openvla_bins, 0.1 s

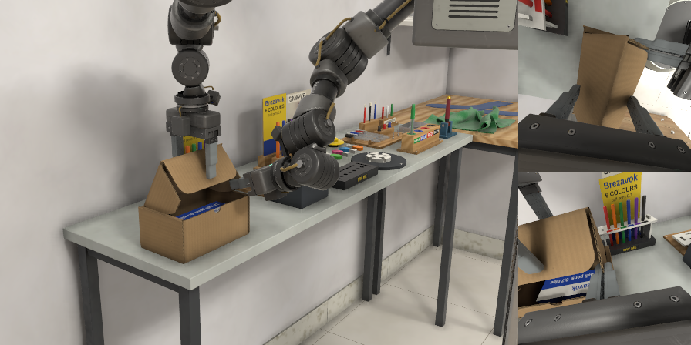R -46 23 1346, -73 14 66, 63 -23 74, 2. L -132 -9 1294, 1 96 29, 78 18 -60, 80. Base. Camera 537, 0 -95 -30

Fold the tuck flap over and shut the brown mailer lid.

128 128 128 128 128 128 7 128 129 128 127 128 128 131 128 128 128
